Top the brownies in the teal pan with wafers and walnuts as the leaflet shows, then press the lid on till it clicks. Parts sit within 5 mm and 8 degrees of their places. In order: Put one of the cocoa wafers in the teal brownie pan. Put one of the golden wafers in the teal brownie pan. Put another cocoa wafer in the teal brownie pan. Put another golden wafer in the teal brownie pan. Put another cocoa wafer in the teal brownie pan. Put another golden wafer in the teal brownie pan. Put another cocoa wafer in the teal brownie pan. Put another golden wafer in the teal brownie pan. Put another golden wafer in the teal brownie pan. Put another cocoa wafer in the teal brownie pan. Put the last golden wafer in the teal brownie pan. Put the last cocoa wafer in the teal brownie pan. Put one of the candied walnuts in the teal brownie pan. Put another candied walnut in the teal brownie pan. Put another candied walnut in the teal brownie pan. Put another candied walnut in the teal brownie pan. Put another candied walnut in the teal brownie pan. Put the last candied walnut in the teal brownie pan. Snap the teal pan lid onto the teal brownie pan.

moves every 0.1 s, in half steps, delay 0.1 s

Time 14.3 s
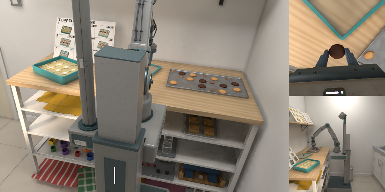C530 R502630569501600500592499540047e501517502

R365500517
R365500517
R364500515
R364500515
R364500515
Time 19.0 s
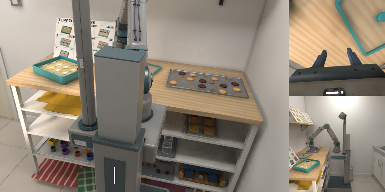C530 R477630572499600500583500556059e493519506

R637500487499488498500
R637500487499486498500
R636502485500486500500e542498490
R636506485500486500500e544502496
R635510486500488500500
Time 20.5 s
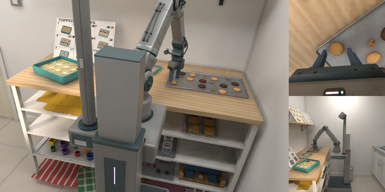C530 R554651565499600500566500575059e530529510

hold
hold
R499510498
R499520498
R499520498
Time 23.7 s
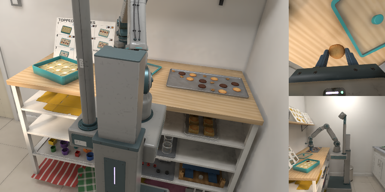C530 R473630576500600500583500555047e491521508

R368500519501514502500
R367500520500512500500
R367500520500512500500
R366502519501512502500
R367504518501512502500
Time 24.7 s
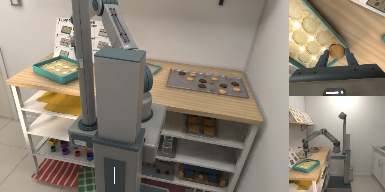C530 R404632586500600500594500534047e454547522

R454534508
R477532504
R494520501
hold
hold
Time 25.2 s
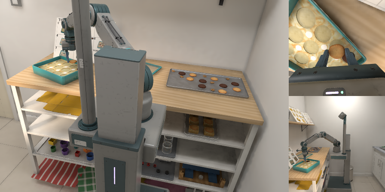C530 R395639588500600500595500533047e449554524

hold
R500500500
R500508500
R501522502
R501534502
R501536502
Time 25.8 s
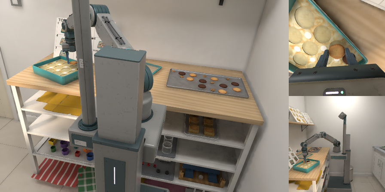C530 R395642588500600500595500533047e449554525

R500526500
R502516499
R502510499
hold
R500500500500500500514
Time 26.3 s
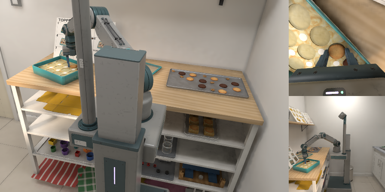C530 R395647588500600500595500533047e448557526

R500500500500500500506
hold
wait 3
R500478500
R504456500
R528434496
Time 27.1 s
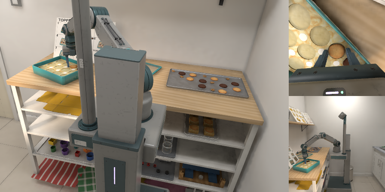C530 R395645588500600500595500533053e449555525

R560432492
R596444487
R621462482500500500506
R633478480
R635486479500500500500
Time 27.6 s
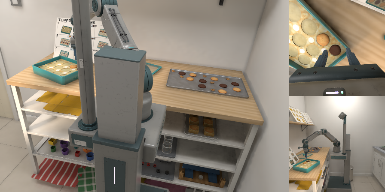C530 R416632585500600501595500533060e464536518

R638494479
R638496479500500500500
R638498479
R635498479500500500500
R636500480
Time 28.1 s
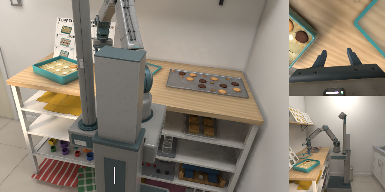C530 R451631580499600501594500533059e482524511

R636500480502500499500
R638500479
R638500479
R638500479500500500500
R636500480
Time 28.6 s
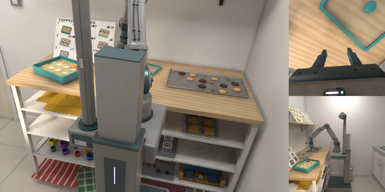C530 R485631574499600502594500533059e497518504

R635500479
R636500480502500499500
R638500479
R638500479
R638502479e545506498
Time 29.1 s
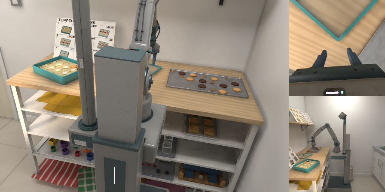C530 R516631570499600503594500533059e507517501

R636502480501500502500e546508499
R635502479503500501500
R637502478
R637506478
R636510480
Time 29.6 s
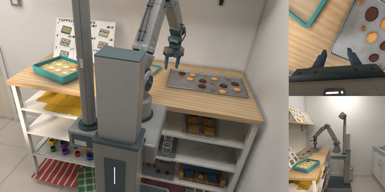C530 R554631564498600505594501533059e523521501

R635518479
R633526480502500499500
R623540481
R607552483
R580560487
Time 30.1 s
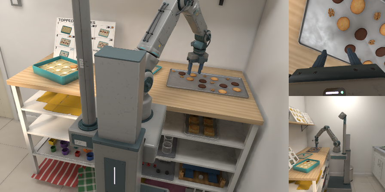C530 R587638559497600505594501533059e542531504

R553562493502502499500
R526556497
R509544500
R500524500
hold
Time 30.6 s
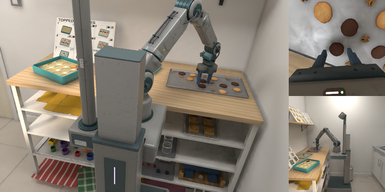C530 R597651558497600506595501532059e549538507

hold
hold
R500508500
R499514498
R499514498
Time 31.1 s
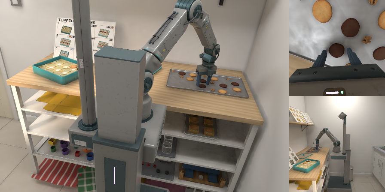C530 R597653558498600506595500532059e550539508

R498510501
hold
R500502500
R500500500500500500484
hold
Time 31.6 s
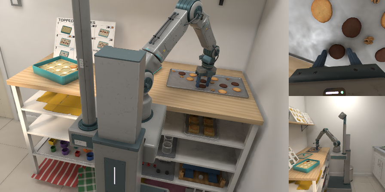C530 R597654558498600506595500532048e550540508

hold
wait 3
R500480500
R496456500
R479428503
R454418508
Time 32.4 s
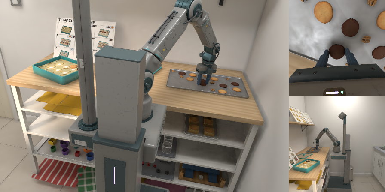C530 R596647558498600506595500532048e547536506

R421420515
R394436519
R375454523
R370468523498502501500
R369480524
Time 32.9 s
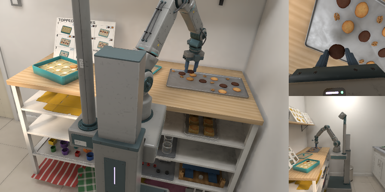C530 R569632562498600506595500532048e529523501

R367488525
R364494524501502502500
R366496523
R366498523
R366500523
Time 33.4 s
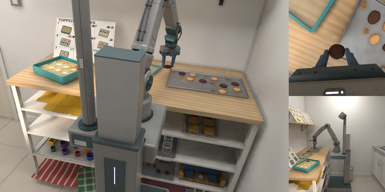C530 R535630568498600506595500530048e514518500

R365500526500502500500
R364498524
R364498524
R366500523
R366502523
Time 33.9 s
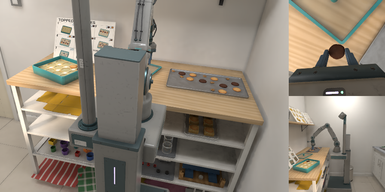C530 R504630574499600506596500529048e503517502

R366500523501502502500
R366498523
R366500523500502500500
R366502523
R364500524
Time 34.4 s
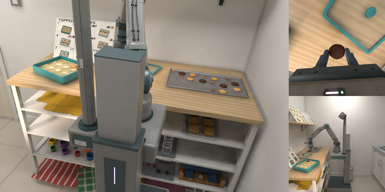C530 R467630580499600506596499528048e487521508

R366500523501502502500
R366500523
R366502523
R366500523
R366500523500502500500
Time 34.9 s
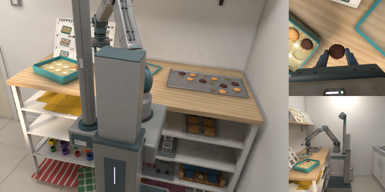C530 R433630586499600506596500527048e471531515

R366500523
R366504523
R369508524501502502500
R375512523
R383516520
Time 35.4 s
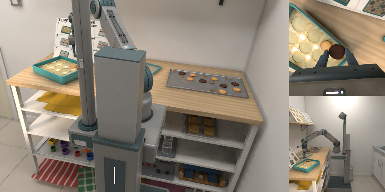C530 R399631592499600505597500525048e452549523

R401524517
R423530514
R453532511
R475530505
R492518502
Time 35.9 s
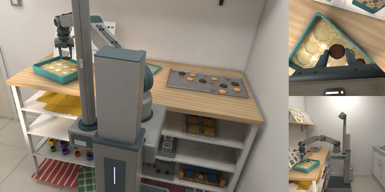C530 R382638595499600506597500525048e441569527

R497508499
R500500500
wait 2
R500502504500502500500
R502506508
R502516508
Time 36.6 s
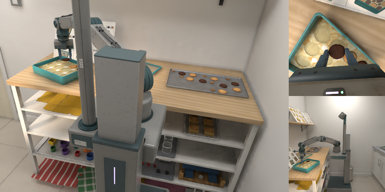C530 R381640596498600506597500524048e440571527

R502524503
R500528500
R500528500
R502522499
R500514500
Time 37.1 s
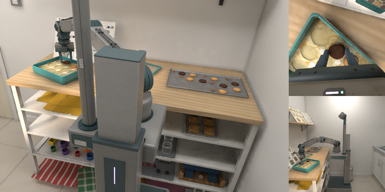C530 R382645596499600506597500524048e440573528

hold
R500500500500500500514
R500500500500500500506
hold
hold
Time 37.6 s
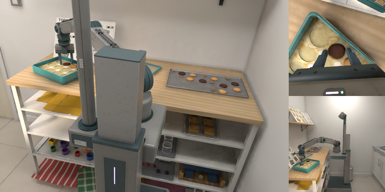C530 R382647596499600506597500524054e440574528

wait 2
R502476499
R506452499
R531432498
R565434498500500500506
R605444498
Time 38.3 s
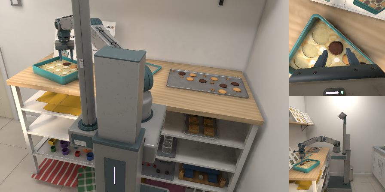C530 R384639596499600506597500524054e442568527

R628462494503498501500
R641480494503496501500
R643488493
R642494495500498500500
R642496495502498499500
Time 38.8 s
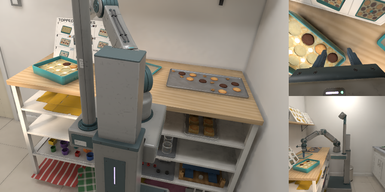C530 R415631595498600508597500526060e461542522

R643498493502496499500
R643498493503496501500
R642500495
R642500495502498499500
R641500494502496499500
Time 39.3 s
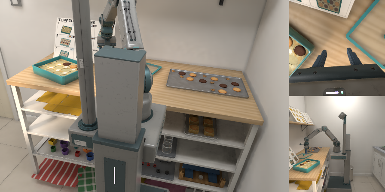C530 R455630593496599510596500529060e484528516

R641498494
R644500494503498501500
R642500495503498501500e558488485
R641500494503498501500e558492488
R641498494503496501500e560496492
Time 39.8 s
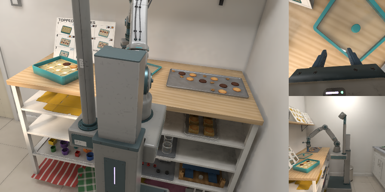C530 R490630592496599512595500531060e500524512

R644500494
R644502494502498499500
R641502494502498499500
R641500494503496501500
R644500494
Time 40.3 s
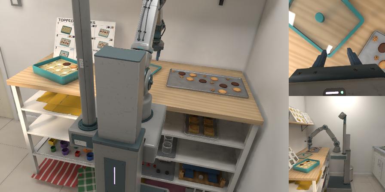C530 R526631590495599514594500534060e517525511

R644500494503498501500
R641502494503498501500
R641500494503498501500
R641502494502498499500
R641502494502496499500
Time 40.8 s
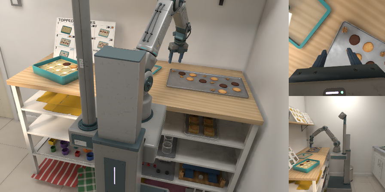C530 R563630589493599516593501536060e535532511

R641506494503496501500
R643508493
R641516494503498501500
R637524494504498500500
R628538494504498500500
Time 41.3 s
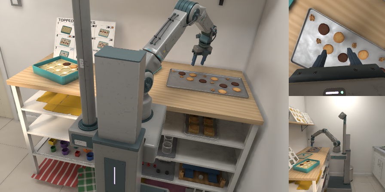C530 R595632588492598517592501539060e551544512

R617550496
R588562496502498499500
R559566499
R530556499
R512544500
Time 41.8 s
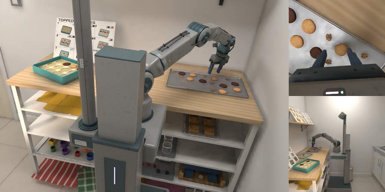C530 R622646586491598519591501540060e567571515

R503524501
R500510500
hold
hold
R501502506
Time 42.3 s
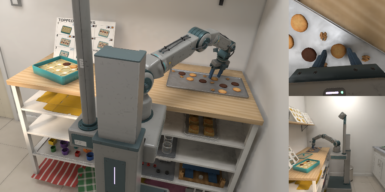C530 R623651586492598519592500540060e567572516

R503504510
R502510508
R501512502
R500510500
R500508500
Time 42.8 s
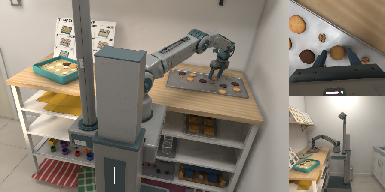C530 R623653588492598519592500540060e568575517

hold
hold
R500500500501500502483
hold
hold
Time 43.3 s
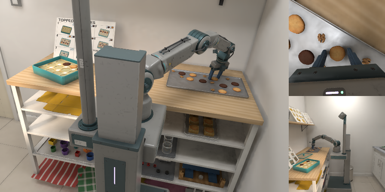C530 R623654588491598519592500540055e568576517

hold
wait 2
R500478500
R496452500
R473426501
R446416503
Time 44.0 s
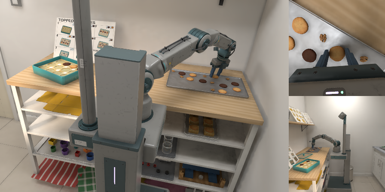C530 R623648588491598519592501540047e567574516

R413422508
R387436507500498500500
R367456509501498502500
R363470509503500501500
R361482510
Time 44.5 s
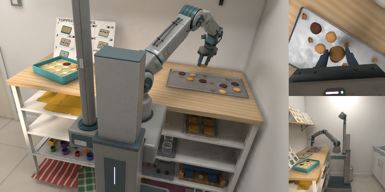C530 R593632590491597521591500541047e551543511

R361488510501500502500
R360494508
R360498508501500502500
R361500510
R361500510501498502500
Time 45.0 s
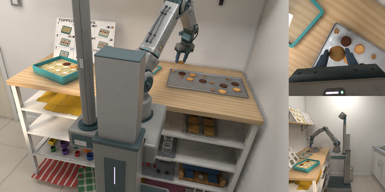C530 R557630592491597522592500540047e533530510

R360500508501498502500
R360498508
R360498508503500501500
R359500511
R361500510
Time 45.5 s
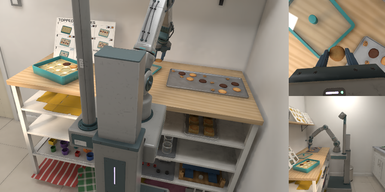C530 R522630594490597523591500541047e517524510

R361500510501500502500
R360500508
R360500508504498502500
R358500509
R360500508
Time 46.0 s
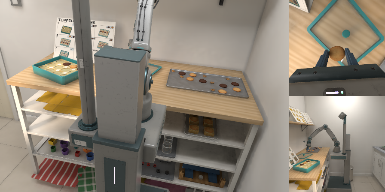C530 R486630596489596525591500541047e501523512

R360500508501500502500
R360500508
R361500510503500501500
R361500510503500501500
R360502508
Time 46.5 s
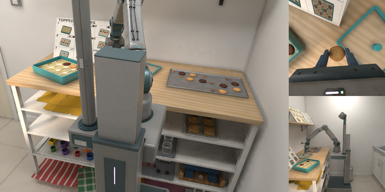C530 R454630599489596526591500541047e487526514

R360500508503500501500
R360500508
R360500508
R361502510504500502500
R360502508
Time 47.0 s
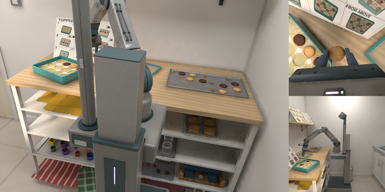C530 R415631601488595528591499541047e463536518

R360502508
R363502509
R367508509503498501500
R375512507
R393520506
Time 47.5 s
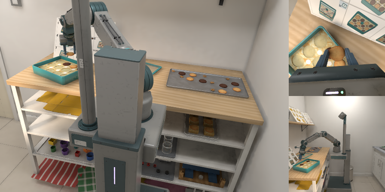C530 R384632603488595529591499541047e447551521

R416524506
R446530506502500503500
R471528502
R489518501501500502500
hold
